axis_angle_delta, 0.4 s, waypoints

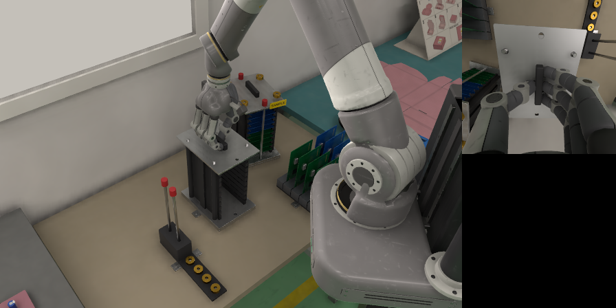R 410 -348 1031, 2 2 -100, 68 73 3, 8, tips 0 -17 175, 30 15 178, 0 15 178, -30 15 178. Base. Camera 265 623 1826, 8 -75 -66, -99 -12 1

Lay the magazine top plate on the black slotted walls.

position: 0.0 0.0 -0.2; rotation: 0.69 0.72 0.11 0.5; gripper: 0.0; thumb: 0.0 2.0 -0.9; index: 0.0 -1.3 -0.6; middle: 0.0 -1.3 -0.5; ring: 0.0 -1.1 -0.4
base: 0.0 0.0 -0.1
